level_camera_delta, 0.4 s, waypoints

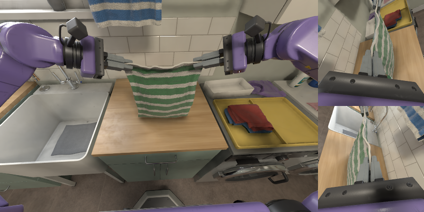R 126 181 349, -84 43 34, -4 -66 75, 7. L -99 182 336, 80 43 42, 4 66 -75, 6. Base. Head -3 48. Camera 570, 0 74 67, 100 0 0

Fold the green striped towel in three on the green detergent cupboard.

R501540530491500500501 L501539530492500500494 B500500500
